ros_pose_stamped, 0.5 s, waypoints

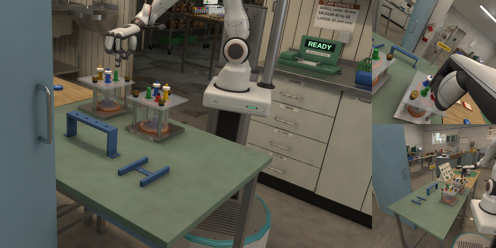R 228 -497 219, 32 -7 -95, 82 -47 31, 0, tips 30 62 114, 25 66 176, 9 62 106, -14 57 94, -31 55 85. Base. Camera 1745 92 611, -92 -16 -37, -21 97 11
pose: {position: {x: 0.2278, y: -0.4971, z: 0.2189}, orientation: {x: 0.849, y: 0.501, z: 0.119, w: 0.114}}
gripper: {position: 0.0000}
thumb: {thumb_x: 0.0300, thumb_y: 0.0624, thumb_z: 0.1140}
index: {index_x: 0.0250, index_y: 0.0662, index_z: 0.1763}
middle: {middle_x: 0.0087, middle_y: 0.0616, middle_z: 0.1059}
ring: {ring_x: -0.0144, ring_y: 0.0568, ring_z: 0.0936}
little: {little_x: -0.0314, little_y: 0.0548, little_z: 0.0845}
base: {forward: 0.0000, left: 0.0000, turn_left: 0.000}

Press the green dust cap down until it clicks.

pose: {position: {x: 0.2255, y: -0.4929, z: 0.2604}, orientation: {x: 0.849, y: 0.501, z: 0.119, w: 0.114}}
thumb: {thumb_x: 0.0303, thumb_y: 0.0623, thumb_z: 0.1135}
index: {index_x: 0.0245, index_y: 0.0677, index_z: 0.1767}
middle: {middle_x: 0.0090, middle_y: 0.0616, middle_z: 0.1064}
ring: {ring_x: -0.0144, ring_y: 0.0569, ring_z: 0.0935}
little: {little_x: -0.0314, little_y: 0.0548, little_z: 0.0844}
base: {forward: -0.0002, left: 0.0000, turn_left: 0.000}
